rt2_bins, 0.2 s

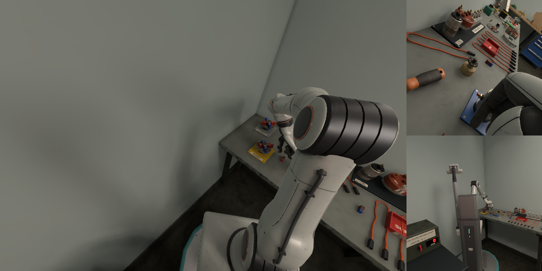R 512 -218 879, 0 -1 -100, -59 -81 1, 23, tips 21 36 176, 22 98 178, 9 62 105, -14 57 93, -30 55 84. Base. Camera 20 167 1484, 67 10 -73, 14 -99 0

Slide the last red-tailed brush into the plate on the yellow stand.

0 127 124 119 128 130 124 212 128 128 128 128 128 128 128 128 128 128 128 128 128 128 128 128 128 128
